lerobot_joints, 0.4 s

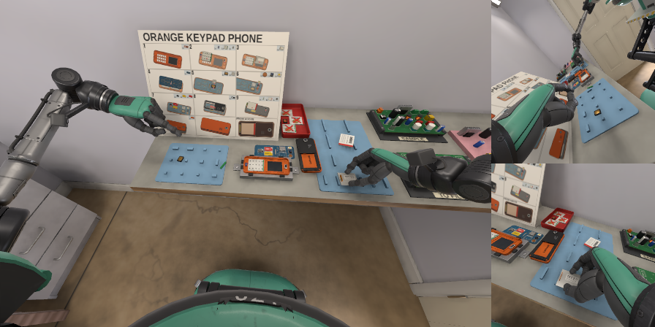R joints 52 96 -69 130 66 -25 54, 414 -255 22, 0 44 -90, 100 0 0, 12, tips 16 27 124, 16 65 125, 7 44 66, -10 41 59, -22 40 54. L joints 38 49 -14 80 112 -95 -79, 482 279 73, 2 -41 -91, 1 91 -41, 0, tips 33 -78 95, 29 -110 122, 6 -40 64, -9 -38 59, -22 -38 55. Torso joints 242. Base. Head 5 46. Camera 133 7 431, 59 6 -80, 8 -100 -1
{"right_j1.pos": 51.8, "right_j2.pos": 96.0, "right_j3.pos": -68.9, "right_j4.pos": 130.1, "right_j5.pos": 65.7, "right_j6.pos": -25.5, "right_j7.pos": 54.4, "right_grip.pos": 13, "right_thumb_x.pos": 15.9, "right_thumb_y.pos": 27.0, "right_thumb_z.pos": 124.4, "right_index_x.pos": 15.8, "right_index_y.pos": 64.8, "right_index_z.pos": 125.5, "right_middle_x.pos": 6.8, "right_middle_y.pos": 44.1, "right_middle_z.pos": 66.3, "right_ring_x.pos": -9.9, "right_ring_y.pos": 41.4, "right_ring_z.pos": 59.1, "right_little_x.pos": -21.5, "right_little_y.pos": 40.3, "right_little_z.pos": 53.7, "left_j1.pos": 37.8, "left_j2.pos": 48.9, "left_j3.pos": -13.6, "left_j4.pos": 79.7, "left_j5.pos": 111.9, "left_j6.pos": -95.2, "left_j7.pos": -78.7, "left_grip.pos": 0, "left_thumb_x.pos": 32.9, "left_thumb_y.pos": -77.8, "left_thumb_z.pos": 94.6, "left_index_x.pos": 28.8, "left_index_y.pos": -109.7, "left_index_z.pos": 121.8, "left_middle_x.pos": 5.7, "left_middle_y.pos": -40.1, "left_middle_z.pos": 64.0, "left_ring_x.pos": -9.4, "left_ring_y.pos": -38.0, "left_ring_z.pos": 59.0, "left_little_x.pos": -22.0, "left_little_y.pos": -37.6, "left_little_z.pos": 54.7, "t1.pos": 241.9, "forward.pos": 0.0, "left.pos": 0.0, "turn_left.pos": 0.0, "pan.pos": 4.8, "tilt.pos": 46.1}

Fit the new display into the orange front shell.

{"right_j1.pos": 52.5, "right_j2.pos": 96.7, "right_j3.pos": -67.8, "right_j4.pos": 131.2, "right_j5.pos": 67.0, "right_j6.pos": -26.9, "right_j7.pos": 54.3, "right_grip.pos": 0, "right_thumb_x.pos": 15.7, "right_thumb_y.pos": 32.7, "right_thumb_z.pos": 123.2, "right_index_x.pos": 15.6, "right_index_y.pos": 61.9, "right_index_z.pos": 124.3, "right_middle_x.pos": 6.8, "right_middle_y.pos": 44.1, "right_middle_z.pos": 68.6, "right_ring_x.pos": -9.9, "right_ring_y.pos": 41.5, "right_ring_z.pos": 61.1, "right_little_x.pos": -21.5, "right_little_y.pos": 40.3, "right_little_z.pos": 54.6, "left_j1.pos": 37.7, "left_j2.pos": 48.9, "left_j3.pos": -13.6, "left_j4.pos": 79.7, "left_j5.pos": 111.9, "left_j6.pos": -95.2, "left_j7.pos": -78.7, "left_grip.pos": 0, "left_thumb_x.pos": 33.1, "left_thumb_y.pos": -78.1, "left_thumb_z.pos": 94.6, "left_index_x.pos": 28.8, "left_index_y.pos": -109.8, "left_index_z.pos": 121.7, "left_middle_x.pos": 5.7, "left_middle_y.pos": -39.8, "left_middle_z.pos": 63.9, "left_ring_x.pos": -9.4, "left_ring_y.pos": -38.0, "left_ring_z.pos": 59.0, "left_little_x.pos": -21.9, "left_little_y.pos": -37.7, "left_little_z.pos": 54.6, "t1.pos": 241.8, "forward.pos": 0.1, "left.pos": 0.1, "turn_left.pos": 0.0, "pan.pos": 4.8, "tilt.pos": 46.1}
